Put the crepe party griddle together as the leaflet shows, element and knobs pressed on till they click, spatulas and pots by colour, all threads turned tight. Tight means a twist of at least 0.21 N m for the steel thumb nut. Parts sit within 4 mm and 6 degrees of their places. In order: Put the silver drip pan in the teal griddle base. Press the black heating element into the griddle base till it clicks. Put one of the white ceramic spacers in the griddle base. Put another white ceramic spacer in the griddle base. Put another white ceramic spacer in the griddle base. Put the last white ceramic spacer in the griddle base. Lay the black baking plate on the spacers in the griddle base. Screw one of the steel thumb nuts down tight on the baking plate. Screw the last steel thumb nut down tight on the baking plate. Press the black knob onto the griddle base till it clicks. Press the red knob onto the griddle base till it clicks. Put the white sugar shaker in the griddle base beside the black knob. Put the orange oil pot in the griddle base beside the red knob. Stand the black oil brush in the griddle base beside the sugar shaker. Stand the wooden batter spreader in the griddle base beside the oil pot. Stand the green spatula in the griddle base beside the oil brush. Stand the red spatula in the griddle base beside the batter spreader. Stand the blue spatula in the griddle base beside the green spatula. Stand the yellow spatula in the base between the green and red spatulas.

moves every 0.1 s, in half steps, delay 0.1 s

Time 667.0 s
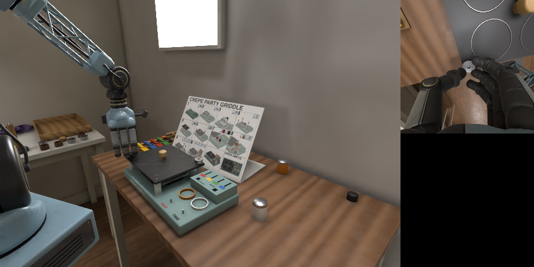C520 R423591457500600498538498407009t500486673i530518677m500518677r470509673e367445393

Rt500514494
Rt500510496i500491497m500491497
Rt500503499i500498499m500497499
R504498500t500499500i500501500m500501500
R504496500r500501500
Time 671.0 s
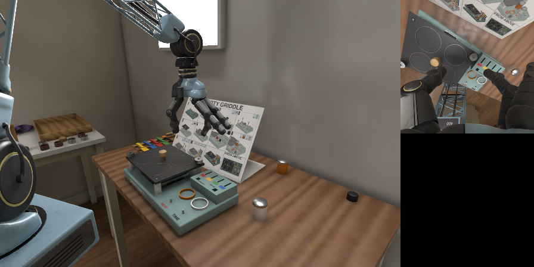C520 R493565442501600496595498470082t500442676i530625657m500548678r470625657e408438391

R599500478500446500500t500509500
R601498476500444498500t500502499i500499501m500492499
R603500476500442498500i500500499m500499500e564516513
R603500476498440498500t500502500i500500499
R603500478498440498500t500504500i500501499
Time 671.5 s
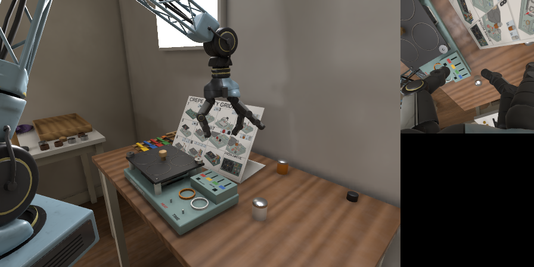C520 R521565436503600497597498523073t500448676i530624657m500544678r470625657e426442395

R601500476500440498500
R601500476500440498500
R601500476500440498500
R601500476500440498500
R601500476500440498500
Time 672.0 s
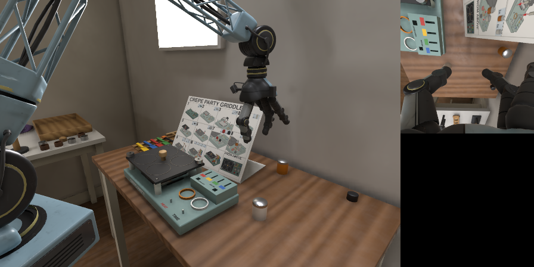C520 R549565429505600498569498573070t500452676i530625656m500545678r470625657e447448394

R603500478500440498500e574532492
R603500478500440498500
R605500476500438498500
R607500474500438498500
R611500475500440498500
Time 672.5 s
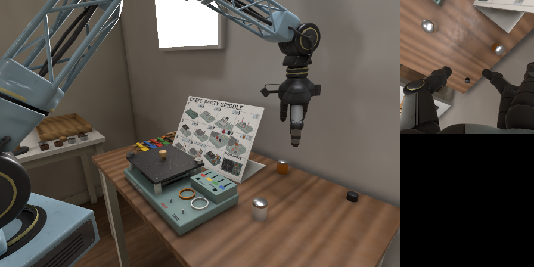C520 R577565423506600501517498598070t500452676i530625656m500545678r470625657e469458389

R613500477502440498500
R617502473502440498500
R619504473502442496500
R611514477502448496500e589582474
R599528478502454498500
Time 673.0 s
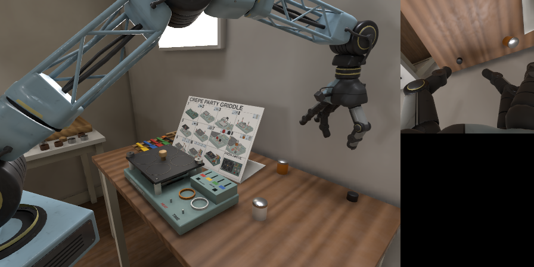C520 R611567416506600505459498591070t500452676i530625656m500545678r470625657e495477381

R578552484502456498500
R552586487502456498500
R526610497502458498500
R508618502502462496500
R502608500500472496500
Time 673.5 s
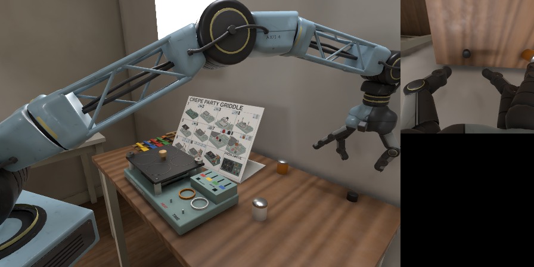C520 R621593413504600508428497569070t500452676i530625656m500545678r470625657e510497376

R498584500500484498500
R498556502
R498526500
R498504500
hold
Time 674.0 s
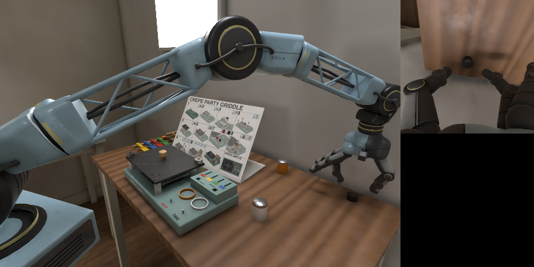C520 R621603413504600508425498566070t500452676i530625656m500545678r470625657e512502376

R500500500500498500500
hold
R500498500500500500500
hold
R498500502t500501500m500499500
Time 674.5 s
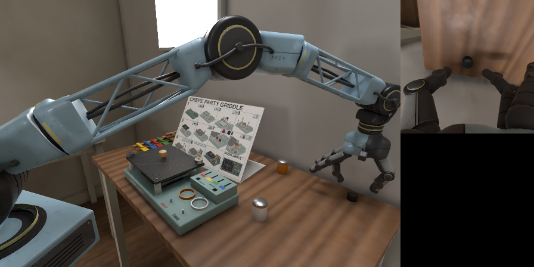C520 R621603413504600508424498565070t500452676i530625656m500545678r470625657e512502376

R498510502t500505500m500495500
R498520502t500508500m500492500
R498528500t500511500m500489500
R498532500t500512500m500488500
R498532500t500512500m500488500
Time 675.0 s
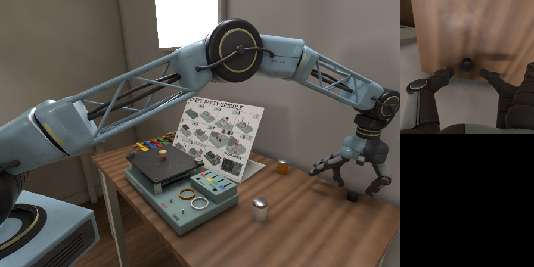C520 R620609414504600508424497565047t500463676i530625656m500533678r470625657e512504377

R500528500t500512500m500488500
R500520500t500512500m500489500e500510510
R500512500t500505500m500495500e500508510
R500506502t500505500m500496500e500504504
R500504500500502500500t500504498i500498502m500492497r500499501e500502500
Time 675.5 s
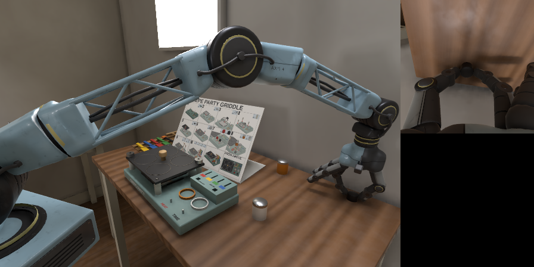C520 R621613414504600508424498565027t500473676i530625656m500523678r470625657e513506378

R500502500t500510497i500493506m500483494r500495504
R498498500t500515495m500475490r500491507
R488482494500504500500i500493506r500492507
R476464485500510500500t500515495i500492506r500492506
R455450475500524500500i500492506r500492506e458418507
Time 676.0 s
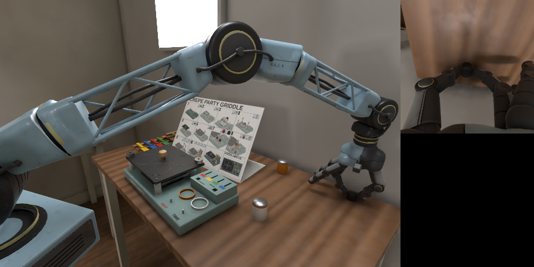C520 R618610413504600508427498569024t500474676i530617664m500521678r470616664e511500378

R435452464500538500500i500492506r500492506e442400513
R425456458500548500500i500492505r500492505
R423462454498556500500i500492505r500493504
R425468458498560502500i500493504r500497502
R429472462500560502500i500493504r500495502
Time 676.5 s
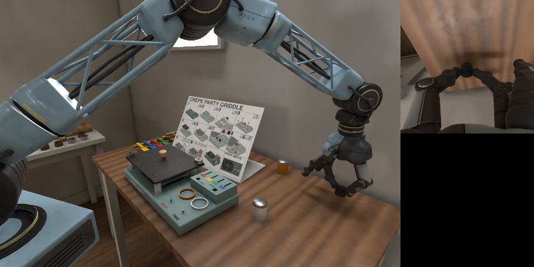C520 R599599402508599506466497594024t500474676i530605672m500521678r470605672e493475381

R433476462500560502500
R435478462498560502500
R437480469498560502500i500497501r500495502e443462527
R439478469498558502500r500494503e443468529
R441480467498558500500i500497501
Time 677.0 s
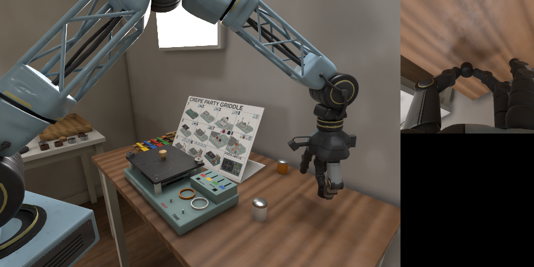C520 R581593392510600501522497598024t500474676i530598675m500521678r470598675e477462385

R441480467498560500500i500496501
R439480469500560502500
R441480469500560502500
R441480467498560502500
R439480467498558502500
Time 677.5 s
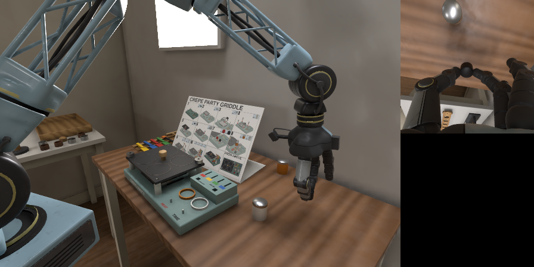C520 R563587382508600495575497566024t500474676i530594676m500521678r470595676e463454389

R437480467498558502500e450482519
R435478464500560500500e448482519
R431478462500560500500
R429476458498560502500
R423474456498558502500
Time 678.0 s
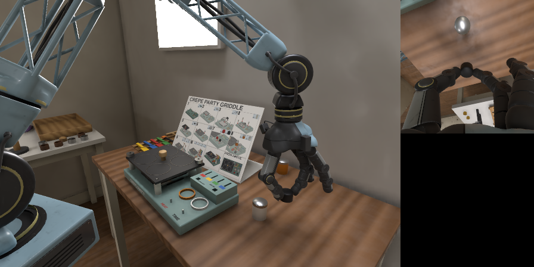C520 R546582372505600492598497521024t500474676i530594676m500521678r470595676e449448392

R419474456498556502500
R429476460500544502500
R449484471500528502500
R466490481498516502500
R478492487498510502500
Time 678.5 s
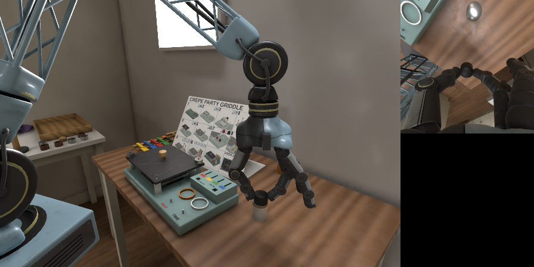C520 R530577363502600491599497485024t500474676i530594676m500521678r470595676e436441389

R488496494
hold
hold
hold
hold
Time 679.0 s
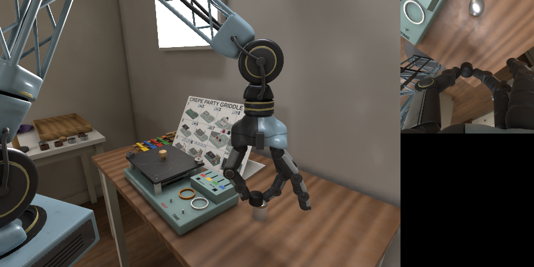C520 R528576362501600491599497483024t500474676i530594676m500521678r470595676e435441389

B500500501
B500500506
B500500513
B500500522
B500500530
R500500502 B500500537
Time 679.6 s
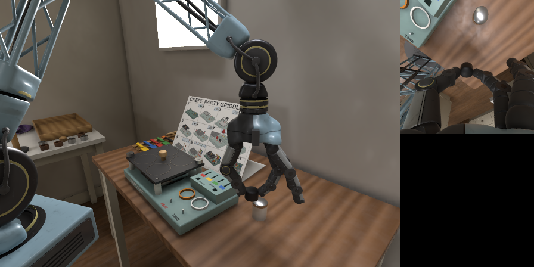C520 R526576370501600491599498489024t500474676i530594676m500521678r470595676e431441391

B500500544
B500500550
B500500557
R498498500 B500500562
R498498502 B500500567
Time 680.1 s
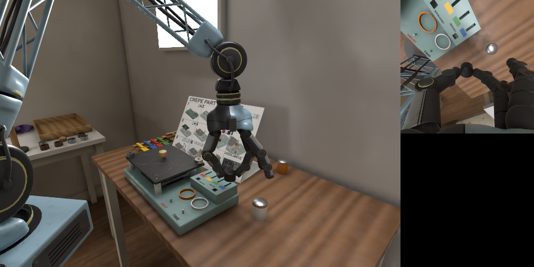C520 R511576397503600491599498511024t500474676i530594676m500521678r470595676e416441396

Re496504508 B500500571
B500500574
B501500576
B501500577
B500500578
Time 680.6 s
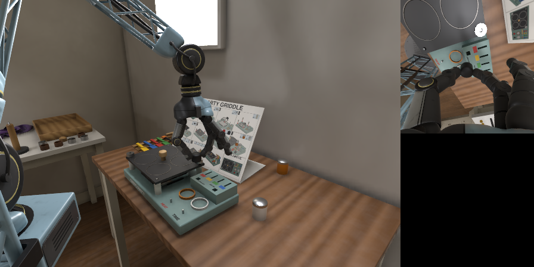C520 R487576424506600492593498536024t500474676i530594676m500521678r470595676e393441399

B500500578
B500500577
B500500574
B500500571
B501500568
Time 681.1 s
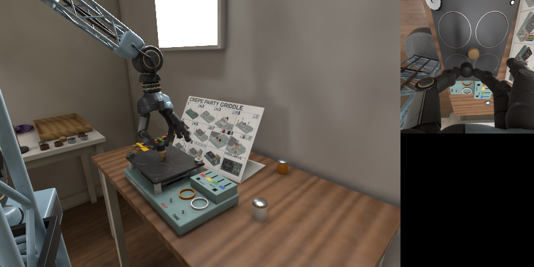C520 R454576444508600494579498561024t500474676i530594676m500521678r470595676e371441394

B501500564
B500500558
B500500552
B500500545
R502500500 B500500538
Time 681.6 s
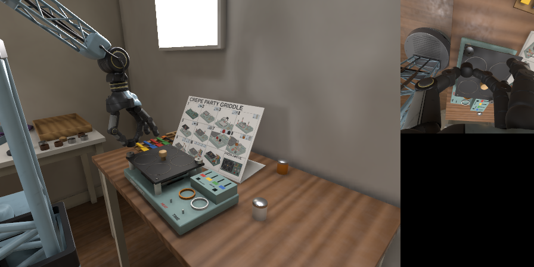C520 R426576453509600496565497576024t500474676i530594676m500521678r470595676e356441387

B500500531
B500500523
B500500515
R502500500
B505500501
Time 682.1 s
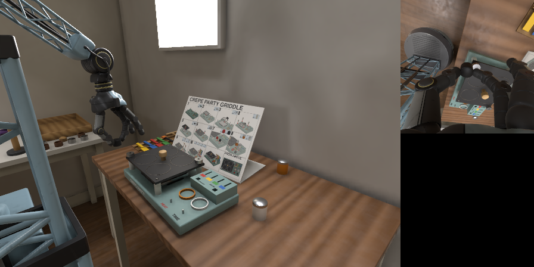C520 R416576455509600497558497581024t500474676i530594676m500521678r470595676e351441383

B514500500
B525500500
B535500500
B545500501
B553500501
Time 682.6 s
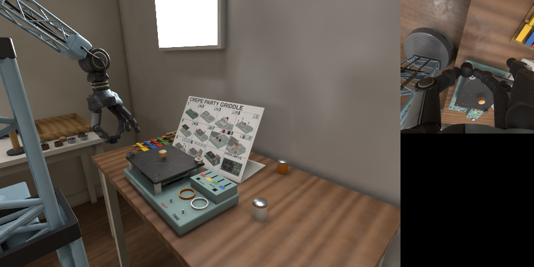C520 R407576466509600497559497581024t500474676i530594676m500521678r470595676e341441395

B559500500
B564500500
B566500500
B566500500
B564500500
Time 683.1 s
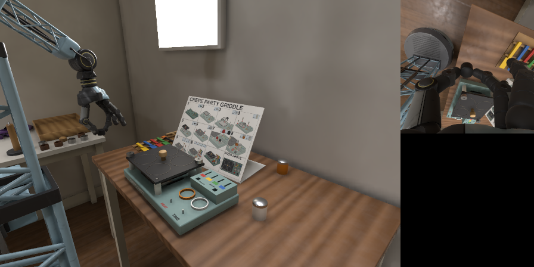C520 R384576492509600497559498581024t500474676i530594676m500521678r470595676e319441420

B561500499
B555500499
B547500499
B538500500
B527500500
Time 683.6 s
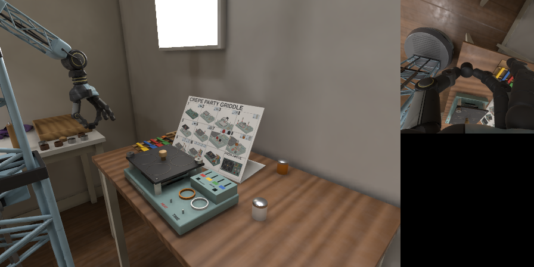C520 R366576513509600497559498581024t500474676i530594676m500521678r470595676e300441441

B516500500
hold
B501500495
B500500488
B500500480
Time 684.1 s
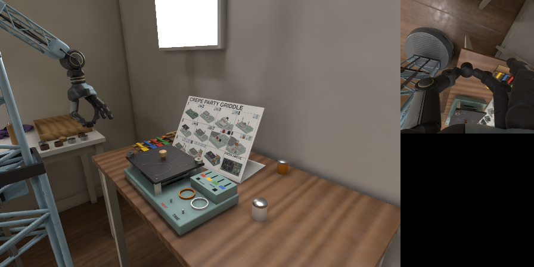C520 R366576515509600497561497580024t500474676i530594676m500521678r470595676e298441445

R502500500500502500500t500516494m500478491 B500500473
B499500467
B499500461
B500500455
B500500450
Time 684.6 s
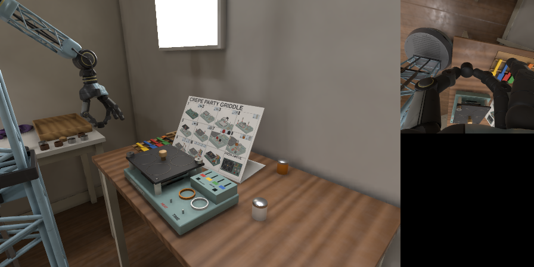C520 R383576511508600495571497571024t500474675i530594676m500522678r470595676e307441450

B500500445
R502500498 B500500440
B500500435
B500500431
B500500428
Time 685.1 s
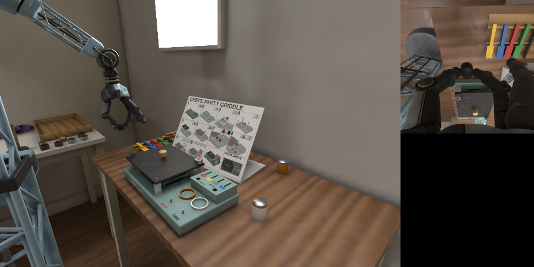C520 R412576499507600494585497553024t500474675i530594676m500522678r470595676e324442457

B500500425
B500500423
B500500421
B500500421
B500500421
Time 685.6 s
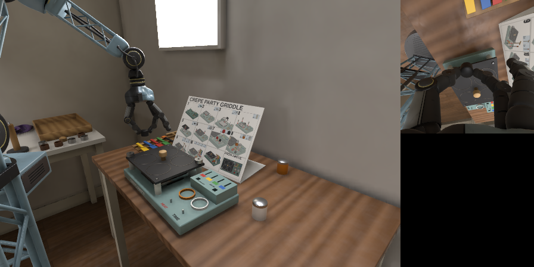C520 R444576474505600492597498526024t500474675i530594676m500522678r470595676e348441460

B500500421
B500500421
B500500423
B500500426
B500500429
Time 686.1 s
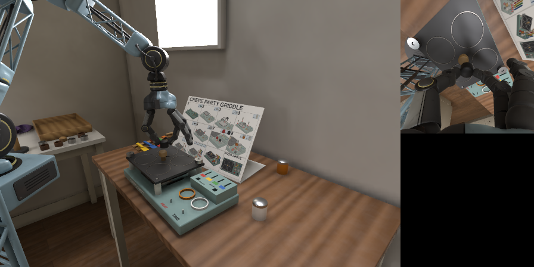C520 R468576438502600491600498494024t500474675i530594676m500522678r470595676e371441455

B500500432
B500500436
B500500440
B500500445
B500500451
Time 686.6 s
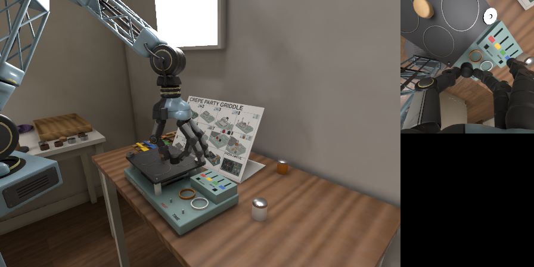C520 R478576408500600491596498471024t500474675i530594676m500522678r470595676e388441447

B500500457
R500500502 B500500463
B500500470
B500500476
B500500483
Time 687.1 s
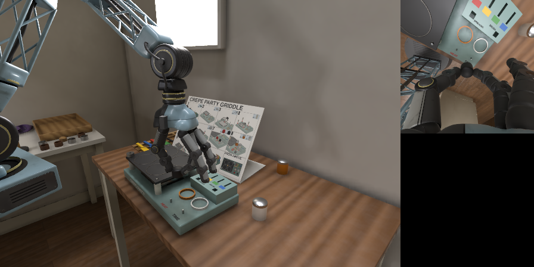C520 R481576392499600491592498460024t500474675i530594676m500522678r470595676e396442441

R500500502 B499500490
hold
hold
hold
R506532496
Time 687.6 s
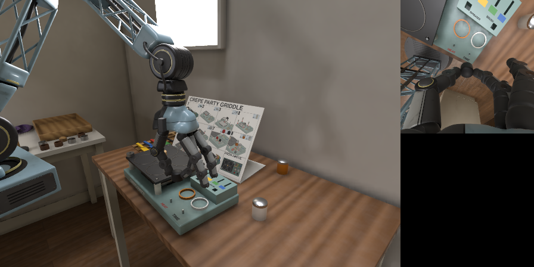C520 R481577391499600491591497459024t500474675i530594676m500522678r470595676e397442440

R510562492
R512568492
R508552492
R504534494
R504522498
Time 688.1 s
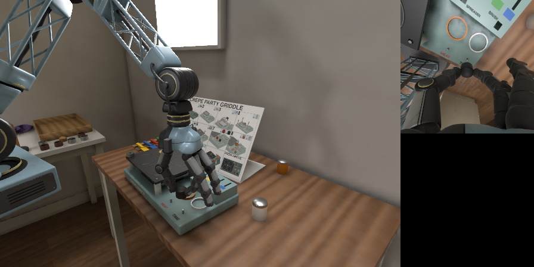C520 R483591389498600491591498459024t500474675i530594676m500522678r470595676e408448441

R502510500
hold
R498500498
hold
R500502498
